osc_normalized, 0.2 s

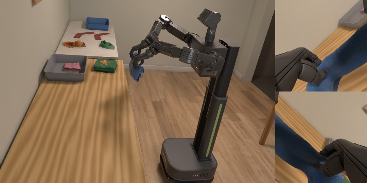R 567 -83 298, 14 0 -99, 99 1 14, 8, tips 10 33 103, 19 53 106, 3 53 106, -11 49 104, -23 47 92. L 567 93 297, 14 0 -99, -99 0 -14, 5, tips 19 -36 102, 16 -56 106, 4 -52 105, -11 -47 103, -23 -48 92. Base. Camera 846 1742 964, -16 -88 -46, -99 13 10

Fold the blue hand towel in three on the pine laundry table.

[0.003, -0.009, -0.002, 0.000, 0.000, 0.000, 1.00, 0.000, 0.000, 0.000, -0.001, -0.008, 0.005, 0.000, 0.000, 0.000, 0.004, -0.006, -0.006, 0.000, 0.000, 0.000, 0.003, -0.009, -0.001, 0.000, 0.000, 0.000, 1.00, 0.000, 0.000, 0.000, 0.000, 0.000, 0.000, 0.000, 0.000, 0.000, 0.000, 0.000, 0.000, 0.000, 0.000, 0.000, 0.001, -0.003, 0.001]
